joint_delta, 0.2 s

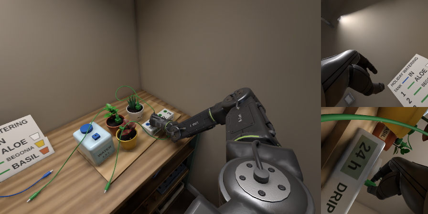R joints 73 72 -122 90 -61 -44 77, 562 -482 84, 74 -63 -23, 65 76 6, 1, tips 12 30 104, 13 50 106, 5 38 53, -8 36 47, -18 35 43. L joints -1 19 -1 132 10 -34 3, 531 211 251, 85 -4 -53, -52 20 -83, 14, tips 13 -21 105, 13 -58 105, 6 -37 62, -8 -33 55, -18 -34 49. Torso joints 799. Base. Head -46 37. Camera 112 -62 623, 55 -57 -61, -72 -70 0

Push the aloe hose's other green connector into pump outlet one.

R495495500493496498514499t507527487i506472485m500500501r500500501l500500500 L501499499500499499500500t500500500i500500500m500500500r500500500l500500500 B500500500
